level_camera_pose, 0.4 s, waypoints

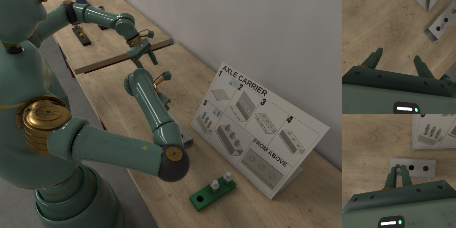R -40 649 673, 34 87 37, 75 -1 -67, 15. L -107 631 912, 43 88 -21, -44 1 -90, 86. Base. Camera 785, -1 71 70, 100 2 0
R490662418534587537575499433015 L473658478543588479456501410086 B500500500

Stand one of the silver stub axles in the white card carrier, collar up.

R491665423534587537575499433000
